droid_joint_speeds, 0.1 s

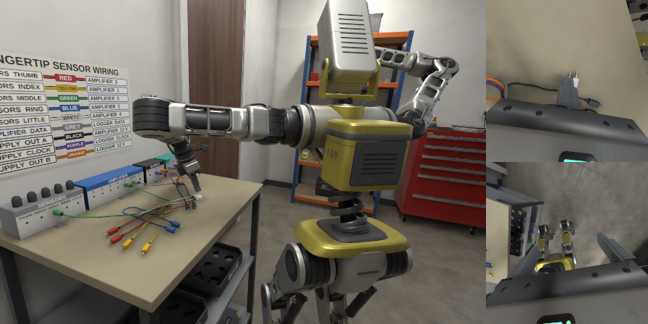R joints 151 47 -108 114 -42 100 -115, 290 -180 352, 0 0 -100, 0 -100 0, 110. L joints 71 106 -89 118 104 -64 -67, 279 413 40, 9 -30 -95, -96 -29 1, 0. Torso joints 374. Base. Camera -596 425 388, 94 -20 -27, -20 -98 4

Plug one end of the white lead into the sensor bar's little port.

[0.00, 0.00, 0.00, 0.00, 0.00, 0.00, 0.00, 0.00, -0.06, -0.06, -0.07, -0.02, -0.06, 0.14, 0.03, 1.00, 0.000, 0.000, 0.000, 0.00]
